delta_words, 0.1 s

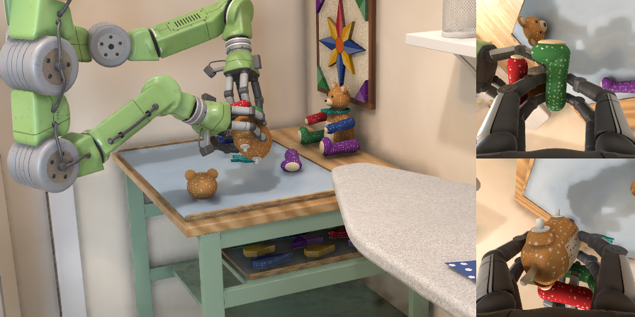R 2 437 1705, 69 49 53, -73 45 52, 66, tips 20 -40 146, 18 41 147, -18 42 146, -18 -41 146. L 0 406 1775, 7 88 -47, 37 42 83, 26, tips 18 22 146, 18 -20 146, -18 -19 145, -18 21 145. Base. Camera 577, -1 28 96, 100 4 0

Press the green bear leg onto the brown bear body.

R up 8 away 4 tipaway 1 tipright 1 close 15t498534491i499448480m499450481r499550482 L left 1 down 4 near 5 ccw 1 close 15t500466482i500543471m500543473r500456473 B500500500
